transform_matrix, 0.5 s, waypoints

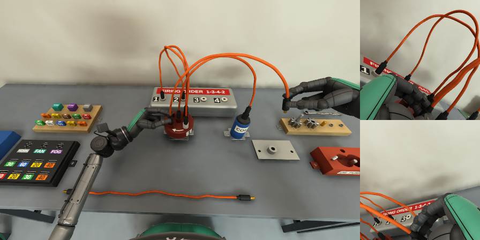R 389 -260 260, 16 86 -48, 98 -18 0, 8, tips 14 35 124, 25 56 125, 6 59 125, -10 43 56, -22 42 51. L 445 56 115, 4 -99 -11, -98 -2 -21, 6, tips 23 -39 124, 27 -61 127, 7 -60 127, -10 -43 56, -22 -42 51. Base. Camera 106 2 499, 66 2 -75, 3 -100 0
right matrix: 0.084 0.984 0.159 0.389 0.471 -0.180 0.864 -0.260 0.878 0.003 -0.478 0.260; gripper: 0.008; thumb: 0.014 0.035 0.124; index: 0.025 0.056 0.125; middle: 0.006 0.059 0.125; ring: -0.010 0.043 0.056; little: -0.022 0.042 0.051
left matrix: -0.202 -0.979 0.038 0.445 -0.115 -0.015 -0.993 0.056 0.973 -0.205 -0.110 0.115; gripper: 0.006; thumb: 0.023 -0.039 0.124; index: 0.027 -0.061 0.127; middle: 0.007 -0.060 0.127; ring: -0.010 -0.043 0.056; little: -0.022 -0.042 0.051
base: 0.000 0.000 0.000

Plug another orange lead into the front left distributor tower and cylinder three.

right matrix: 0.086 0.984 0.158 0.391 0.471 -0.180 0.864 -0.260 0.878 0.000 -0.478 0.260; gripper: 0.000; thumb: 0.017 0.061 0.113; index: 0.022 0.044 0.120; middle: 0.005 0.048 0.119; ring: -0.011 0.043 0.056
left matrix: -0.201 -0.979 0.038 0.448 -0.117 -0.015 -0.993 0.056 0.973 -0.204 -0.111 0.115; gripper: 0.000; thumb: 0.021 -0.078 0.100; index: 0.019 -0.034 0.115; middle: 0.005 -0.035 0.113; little: -0.021 -0.041 0.052
